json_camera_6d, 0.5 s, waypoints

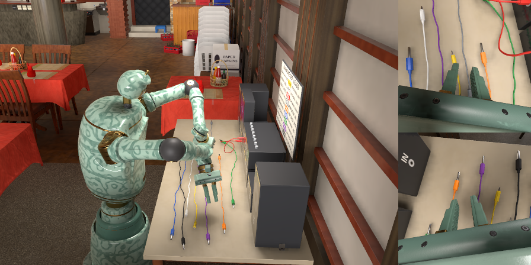R 58 292 1500, 20 97 -16, -93 14 -33, 24. L 47 96 1959, 21 50 84, 93 16 -32, 24. Base. Camera 1013, 0 -90 -43
{"right": {"position": [0.058, 0.292, 1.500], "rotation": [0.294, -0.216, -0.931, -0.935, 0.139, -0.328], "gripper": 0.024}, "left": {"position": [0.047, 0.096, 1.959], "rotation": [0.293, -0.854, 0.430, 0.933, 0.157, -0.323], "gripper": 0.024}, "base": [0.000, 0.000, 0.000]}

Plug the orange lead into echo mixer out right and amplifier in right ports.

{"right": {"position": [0.103, 0.351, 1.454], "rotation": [0.041, -0.220, -0.975, -0.999, 0.002, -0.042], "gripper": 0.024}, "left": {"position": [0.072, 0.094, 1.991], "rotation": [0.009, -0.893, 0.450, 1.000, 0.007, -0.008], "gripper": 0.024}, "base": [0.000, 0.000, 0.000]}
